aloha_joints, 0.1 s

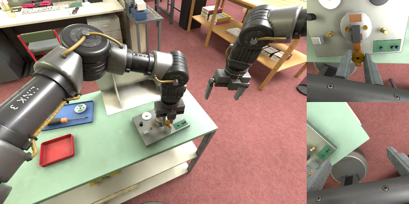R joints 113 29 -123 97 -67 18 -25, 555 -263 203, 0 0 -100, 0 -100 0, 110. L joints 94 -9 -110 79 -70 8 12, 494 -46 100, 0 0 -100, 21 -98 0, 24. Torso joints 716. Base. Camera 128 2 649, 66 2 -75, 3 -100 0
[1.645, -0.160, -1.922, 1.387, -1.228, 0.135, 0.204, 0.22, 1.981, 0.510, -2.148, 1.686, -1.165, 0.311, -0.432, 1.00, 0.716, 0.000, 0.000, 0.000]

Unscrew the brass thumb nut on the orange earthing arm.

[1.644, -0.162, -1.924, 1.383, -1.227, 0.137, 0.717, 0.00, 1.979, 0.510, -2.149, 1.685, -1.164, 0.310, -0.432, 1.00, 0.717, 0.000, 0.000, 0.000]
